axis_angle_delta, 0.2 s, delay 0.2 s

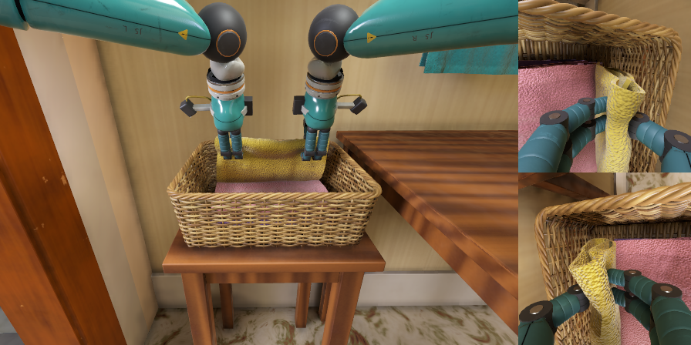R 688 -108 788, 45 -1 -89, -89 -2 -45, 5, tips 0 -13 144, 12 9 145, -12 9 145. L 675 55 787, 45 0 -89, 89 1 45, 3, tips 0 21 144, 12 0 144, -12 1 146. Base. Head 0 24. Camera 190 0 956, 91 0 -41, 0 -100 0

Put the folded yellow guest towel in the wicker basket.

right position: -2.7 0.0 -2.0; rotation: 0.00 1.00 -0.01 1.7; gripper: 0.0; thumb: 0.0 1.9 -1.1; index: 0.0 -1.5 -0.7; middle: 0.0 -1.4 -0.7
left position: -2.6 0.0 -1.9; rotation: -0.02 1.00 0.00 1.6; gripper: 0.0; thumb: 0.0 -2.3 -1.0; index: 0.0 1.5 -0.8; middle: 0.0 1.7 -1.0
base: 0.0 0.0 0.0
